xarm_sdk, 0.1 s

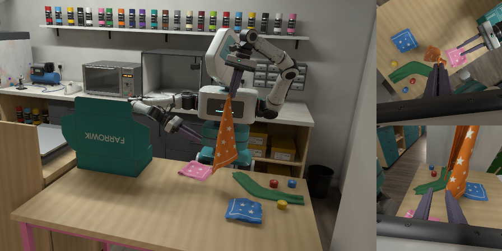R 402 -81 213, -1 91 -42, 100 1 0, 31. L 434 66 457, 11 -18 -98, -38 -92 13, 2. Base. Camera 1767 224 747, -92 -24 -32, -27 96 4
right.set_servo_cartesian([402.1, -81.2, 212.6, -179.7, -65.1, 90.4])
right.set_gripper_position(208)
left.set_servo_cartesian([433.8, 65.9, 457.3, 172.7, -9.8, -21.4])
left.set_gripper_position(13)
base.move(0.0, 0.0, 0.0)

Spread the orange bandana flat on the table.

right.set_servo_cartesian([400.4, -77.3, 211.4, -179.0, -65.8, 89.7])
right.set_gripper_position(228)
left.set_servo_cartesian([434.8, 65.5, 457.3, 174.3, -10.6, -30.1])
left.set_gripper_position(0)
base.move(0.1, 0.0, 0.0)
